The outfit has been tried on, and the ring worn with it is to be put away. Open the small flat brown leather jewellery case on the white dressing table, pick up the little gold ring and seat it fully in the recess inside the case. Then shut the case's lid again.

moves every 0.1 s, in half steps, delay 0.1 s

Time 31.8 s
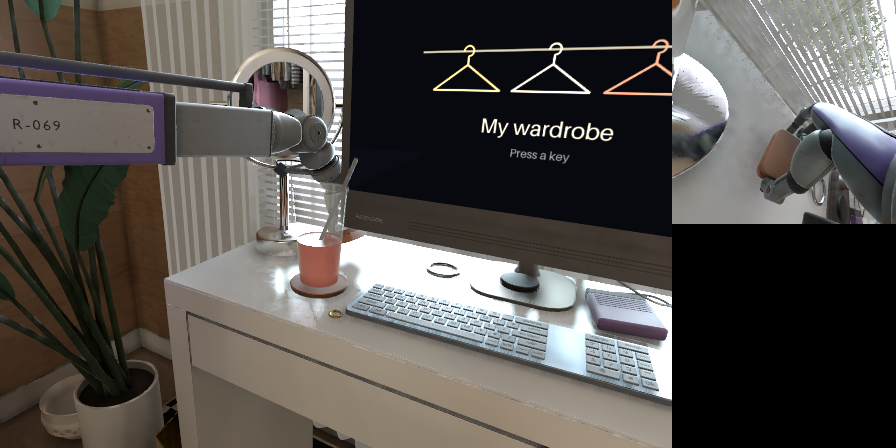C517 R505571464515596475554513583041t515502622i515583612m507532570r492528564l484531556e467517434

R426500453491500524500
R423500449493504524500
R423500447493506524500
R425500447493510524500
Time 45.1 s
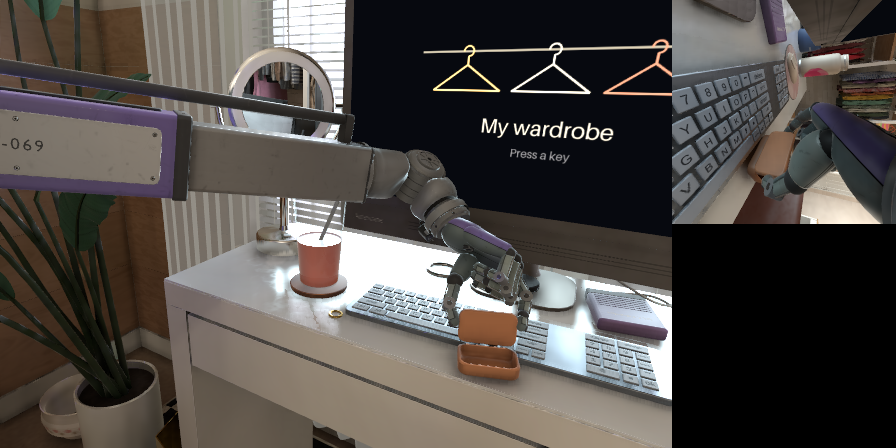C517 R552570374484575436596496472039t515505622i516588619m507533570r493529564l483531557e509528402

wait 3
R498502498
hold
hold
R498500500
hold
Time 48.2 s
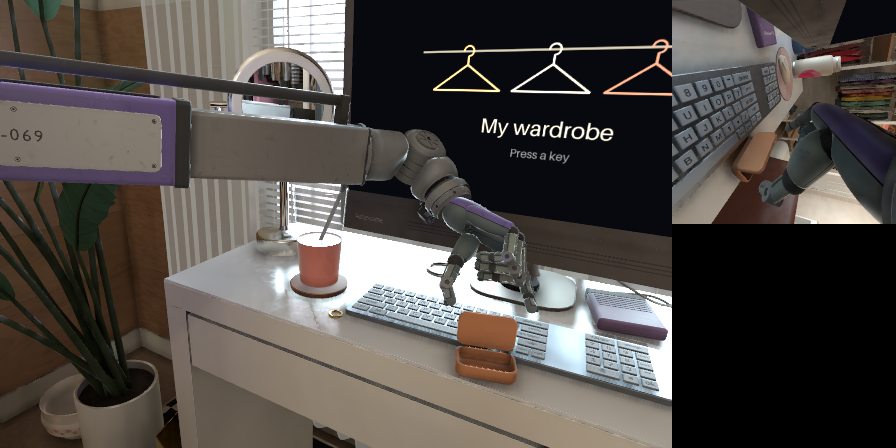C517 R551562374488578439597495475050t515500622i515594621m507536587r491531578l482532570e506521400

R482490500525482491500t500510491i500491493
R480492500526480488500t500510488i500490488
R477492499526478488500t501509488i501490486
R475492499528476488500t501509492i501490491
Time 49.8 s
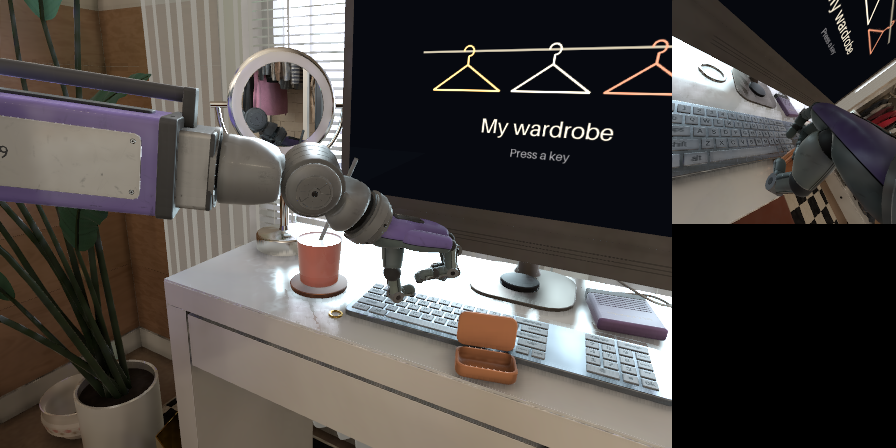C517 R531564383529595507588471539017t517522605i517572605m506537586r492531578l481532571e469522361

R461532537491456504500
R459532536489456506500
R455530536490458508500
R450526533490458510500
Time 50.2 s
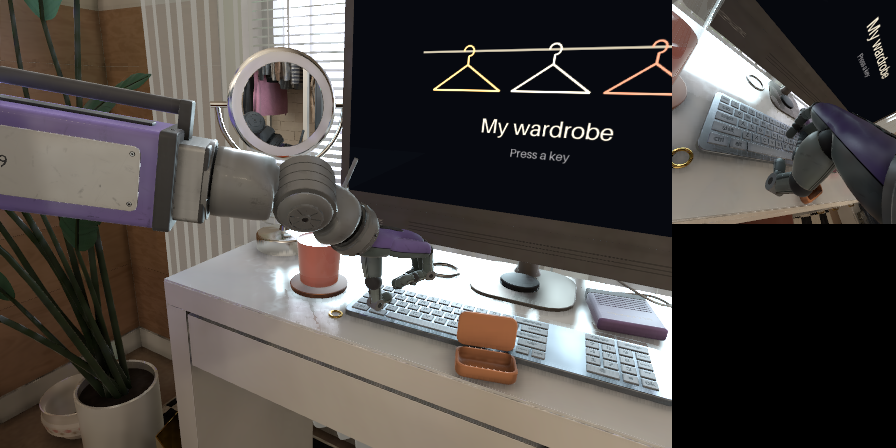C517 R523570389524597507574477563017t517522605i517573605m506537586r492531578l481532571e469524361

R446522532491460514500
R441522529490460519500
R440520527491462523500
R444518525491466524500
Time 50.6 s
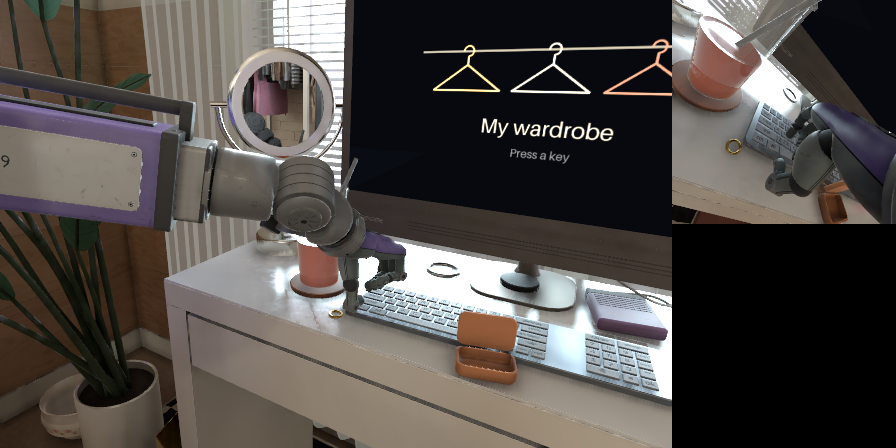C517 R512573395513599506557488581017t517522605i517573605m506537586r492531578l481532571e469524362

R452516523491470524500
R461514519493476522500
R472512514494482518500
hold
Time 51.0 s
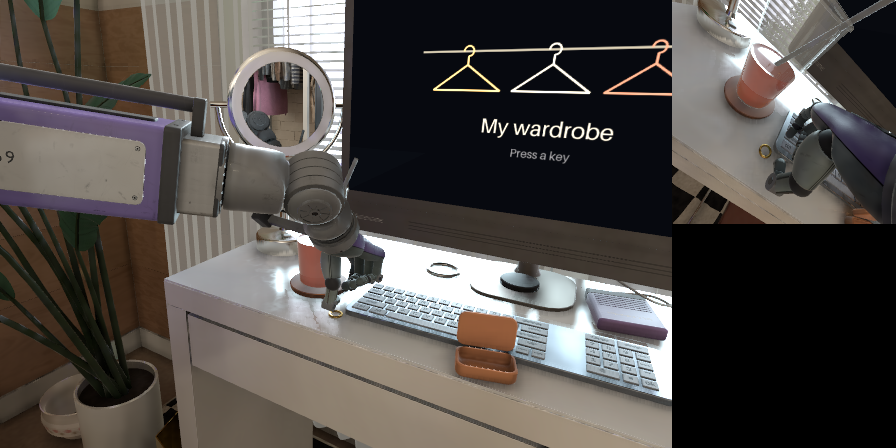C517 R504576398499600502544499590017t517522605i517573605m506537586r492531578l481532571e472523365

R495504503499494504500
hold
hold
hold
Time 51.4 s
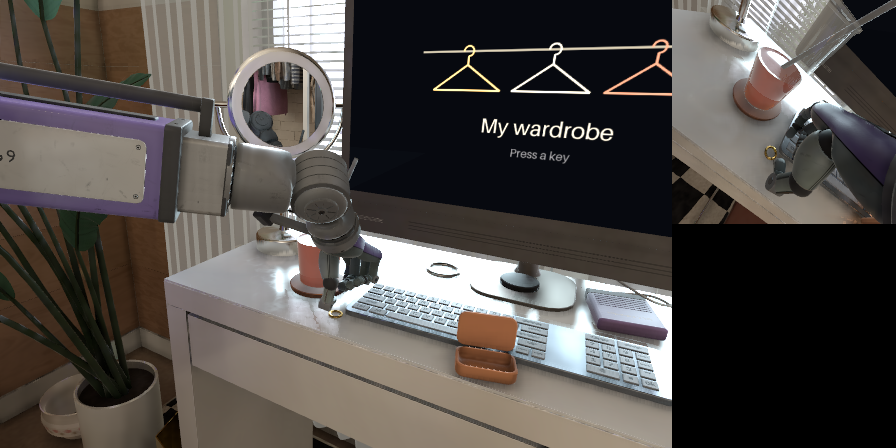C517 R504576398497600501542500591017t517522605i517573605m506537586r492531578l481532571e473523366

hold
hold
R498502502
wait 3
R500518502
R500532502500502500500
R498538500
R498534500
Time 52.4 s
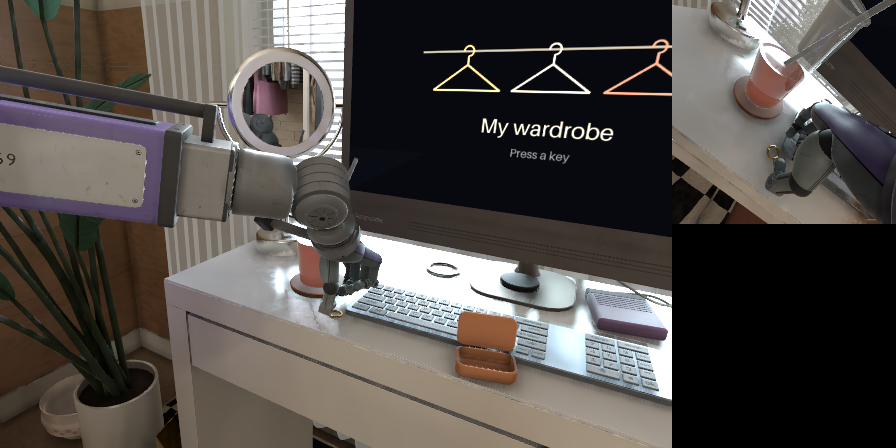C517 R504580399497600501542500591017t517522605i517573605m506537586r492531578l481532571e473527366

R498526500
R500518500
R500510500
hold
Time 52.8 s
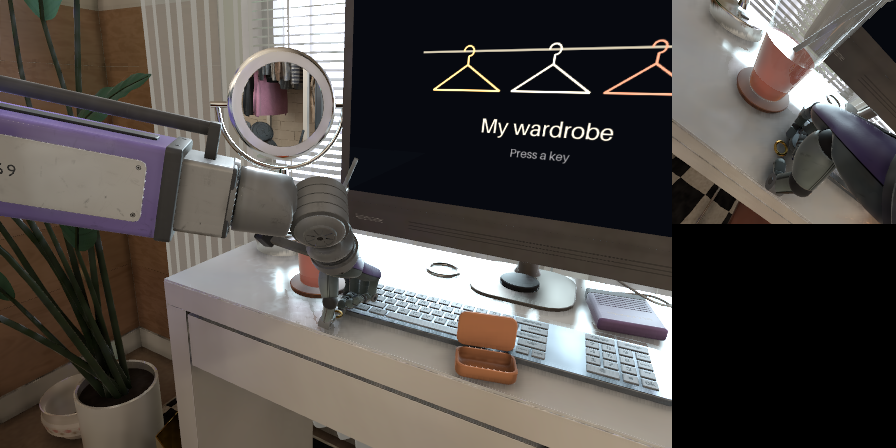C517 R504584399497600502542500591017t517522605i517572605m506537586r492531578l481532571e473530366

hold
Rt501504500i500497501
Rt501505500i500496501
hold
Rt500503499i500496500
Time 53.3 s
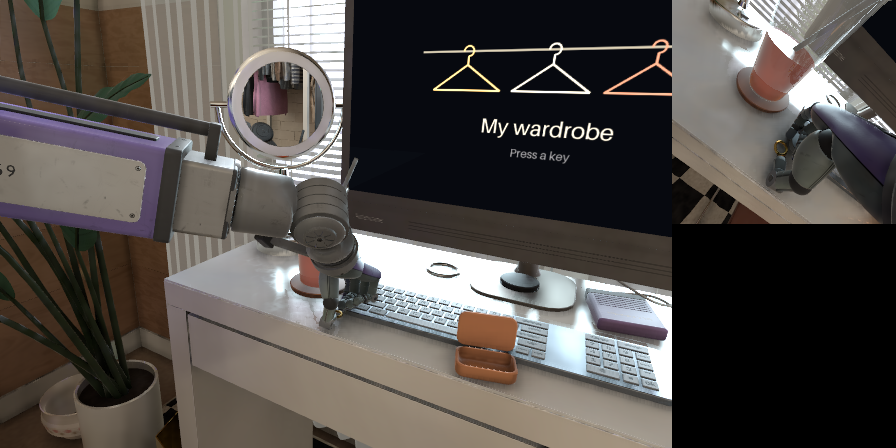C517 R504584399497600502542500591011t518527605i518570605m506537586r492531578l481532571e473530366

Ri500496500
Rt500502500i500496500
Rt500502500i500496500
R498506498t500503500i500496500
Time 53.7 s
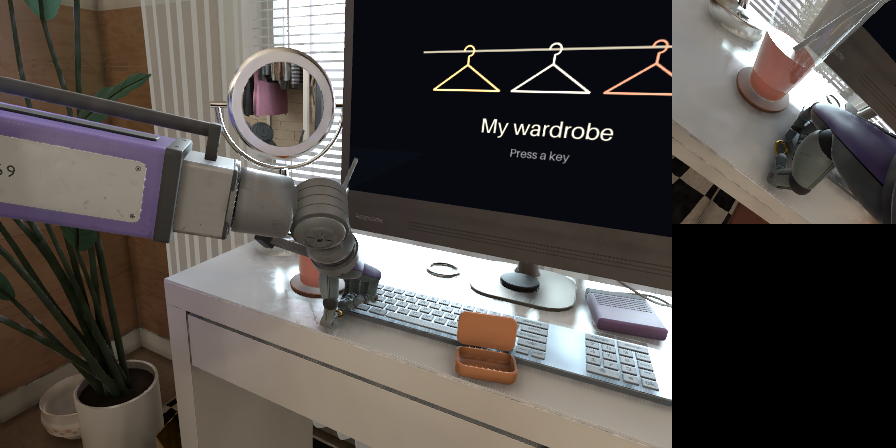C517 R504584399497600502542500591007t517529604i518566604m506537586r492531578l481532571e473530366

Rt500503500i500496500
Rt500503500i500496500
Rt500501500i500499500
Rt500502498i500497499m500499499r500500498l501500499
Rm500498497r500499497l501500498
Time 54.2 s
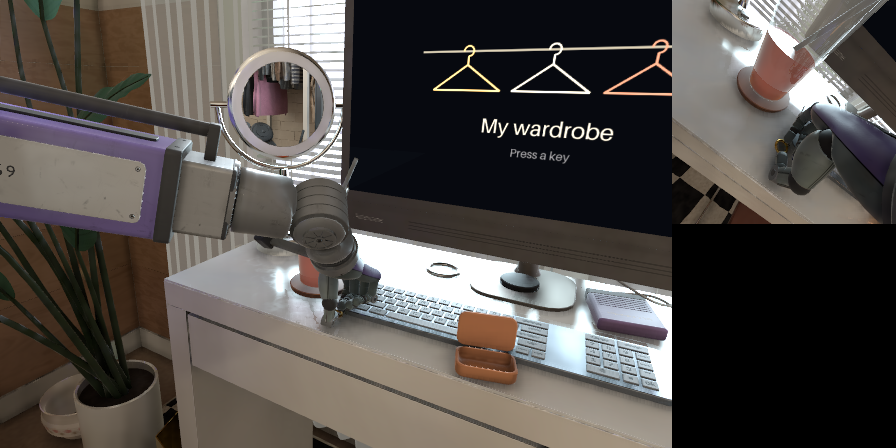C517 R504584398497600502542500591003t517532604i518563604m506537586r492531578l481532571e473530366

Rt501504499i501496499m500498496r500499496l501500497
Rt500503499r500499496l501500497
Ri501496499m500499497
Rt500504498r500500497l501500498
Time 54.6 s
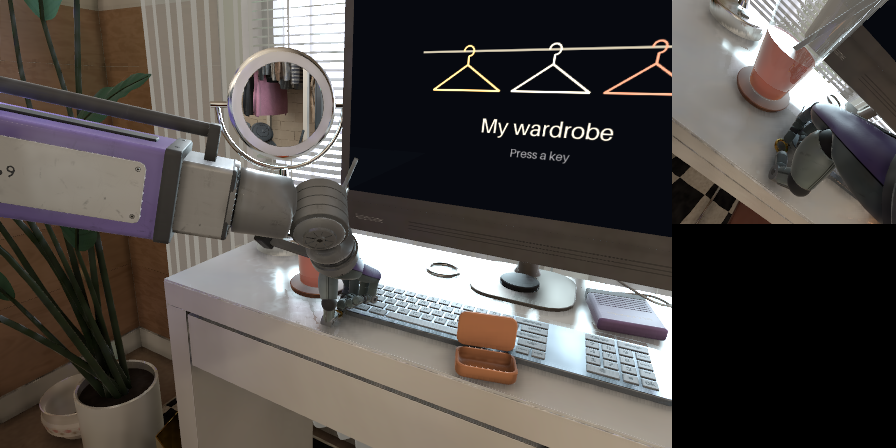C517 R504584398497600502543500591001t518532604i519562604m507534582r492530574l482531566e473530366

Rt500505497i501495498m500500498r500500497
R498496502i501494497m500500498r500499497l501500498
R500486502
R502478500500504498500t500507496i501491496m500499497r500499497l501500498
R507474494501508496500t500508496m500499496r500499496l501500497
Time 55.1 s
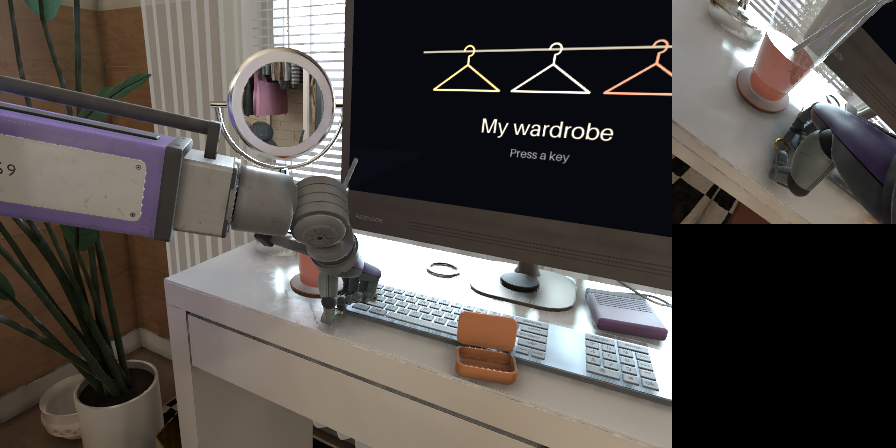C517 R504582399497600501543500590001t518533604i519562604m507534580r492530571l482531564e473528366

R512472491503512493500t500506497i501492497m500499496r500499496l501500496
R520472487504516491500m500499496r500499496l501500496
R523476485504520489500m500499496r500500496l501500497
R525478484502520489500m500499496l501500498
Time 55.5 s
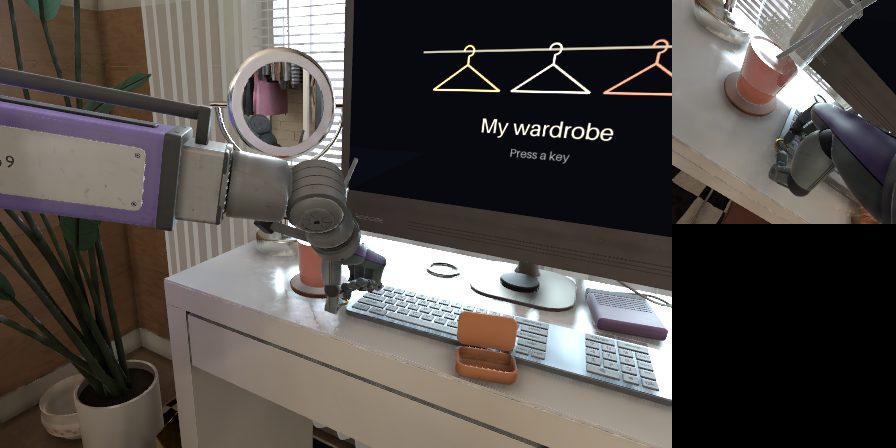C517 R507577397502600503550496586000t518533604i518562605m507533574r492528567l483531559e471524364

R525480484502520489500t500507496i502492495m500500496r500500497
R527482484502520491500
R527486482504520491500
R529488481504520491500t500506497i501492496
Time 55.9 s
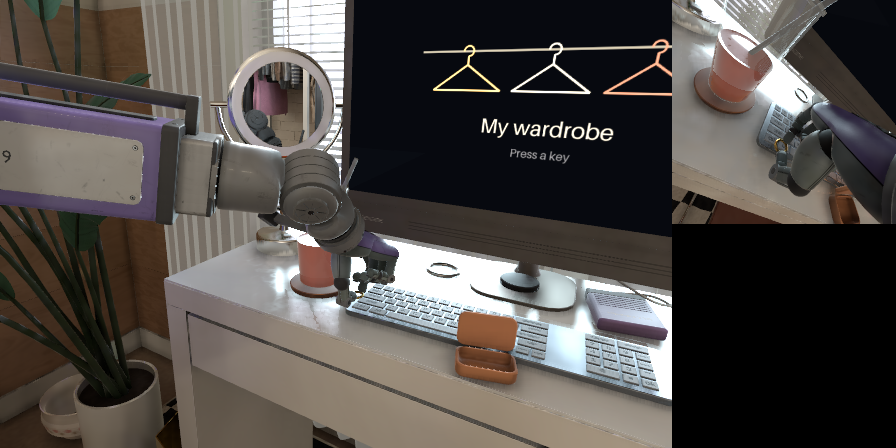C517 R513572393508600504561492578000t518533605i519562605m507533570r493528564l483531557e470522362

R529488481504520491500
R527488482502522491500
R526490480502522491500
R526490480502520491500t500507496i502492495
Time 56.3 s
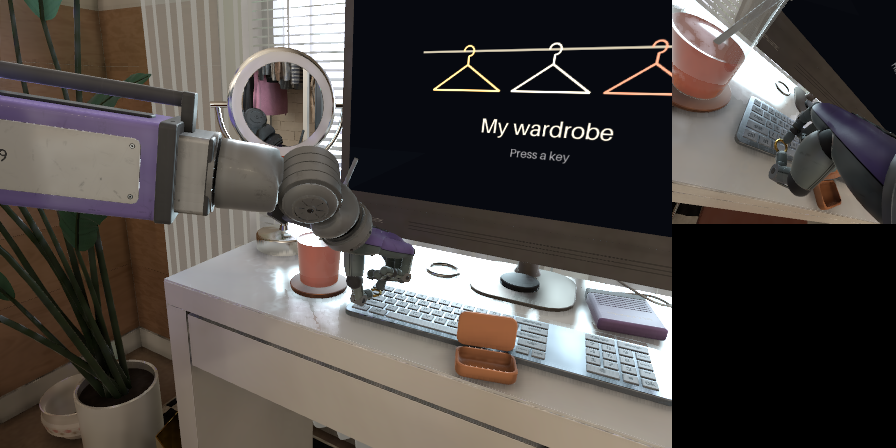C517 R518570389514599505571486569000t518532605i518562605m507533570r493528564l483531557e469522361

R526490480504520491500i502492496l501500500
R524492480505520493500
R524492478503522493500
R526492478503522495500t500506496
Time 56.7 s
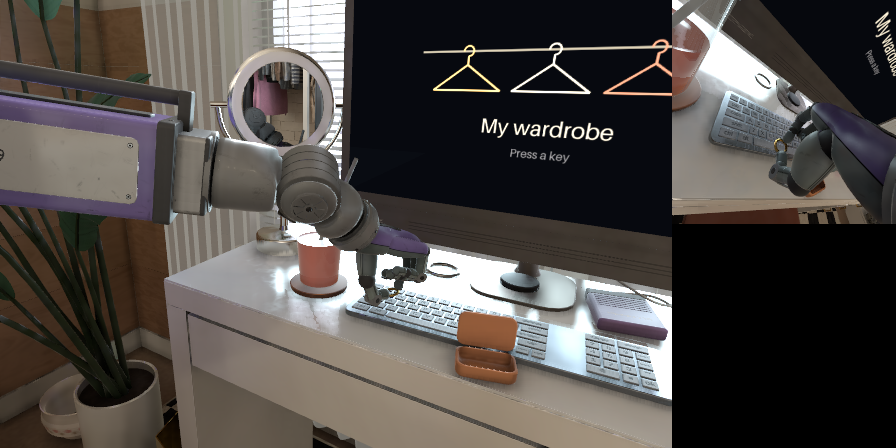C517 R524568385520598506579481558000t518532605i519562605m507533570r493528564l483531557e470522359

R526492478503522495500t500507496i501491495
R527492476503522497500t500506496i501492495
R527494476503522497500
R527494476504522499500
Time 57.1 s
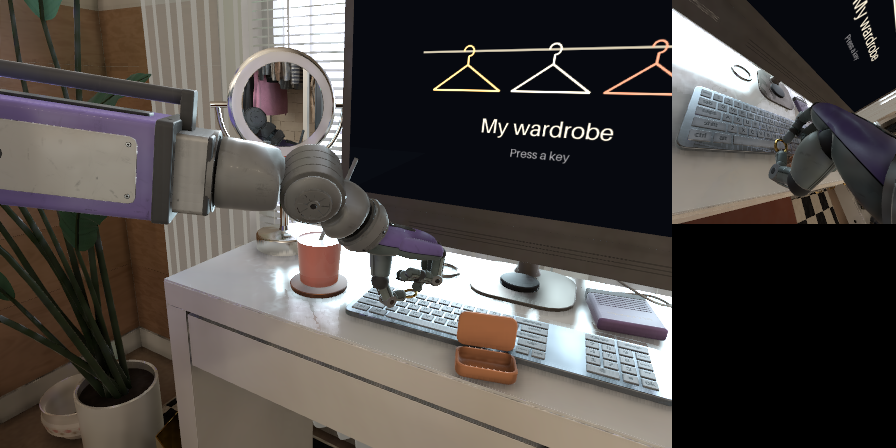C517 R530566380523597505586478545000t518532605i519562605m507533570r493528564l483531557e472521358

R527494476502522502500
R527496476503522503500
R526498478503522505500
R526500478502520508500
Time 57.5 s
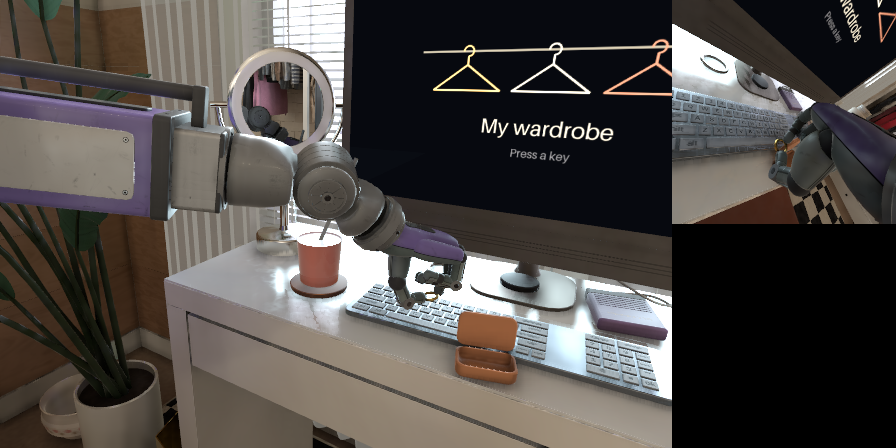C517 R535565376522598505592478531000t518532605i519562605m507533570r493528564l483531557e476520358

R526502480502520508500
R526504480500520510500
R523506483500520510500
R521508483501518512500
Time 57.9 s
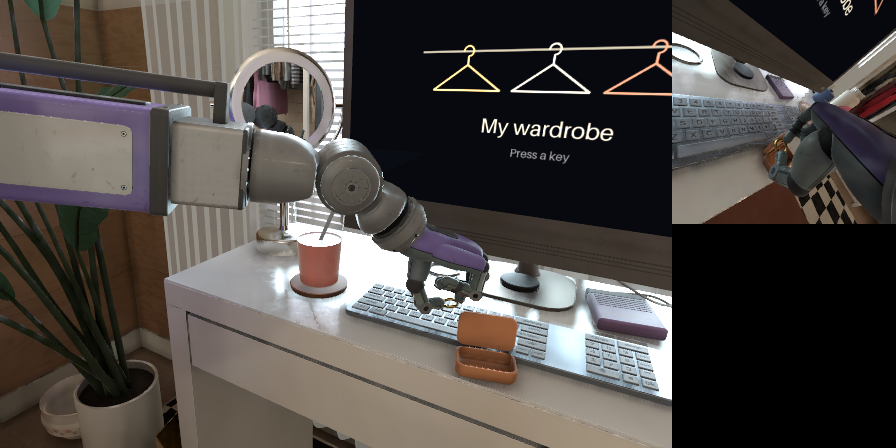C517 R540565371516599503597484518000t518532605i519562605m507533570r493528564l483531557e482519358

R521512483501518512500
R519514486499518513500
R518516488499518515500
R518518488499516515500
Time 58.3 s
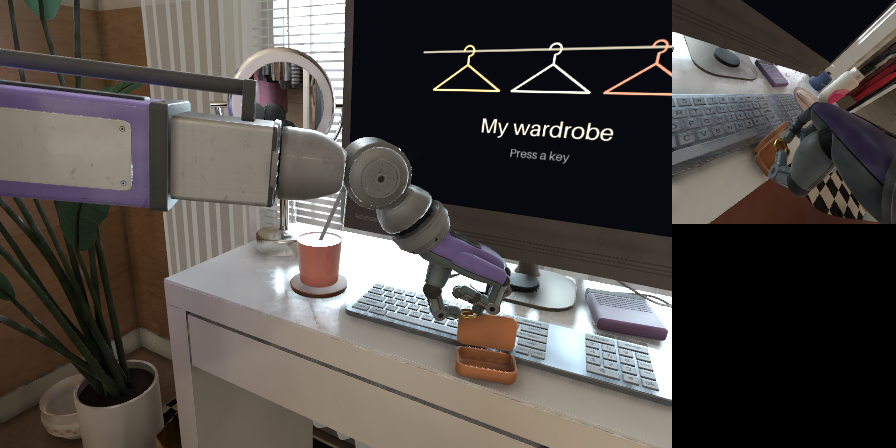C517 R544567368508600502599492506000t518532605i519562605m507533570r493528564l483531557e489518359

R518520488499516515500
R516522490499516515500
R512524491497516515500
R511524494497514515500
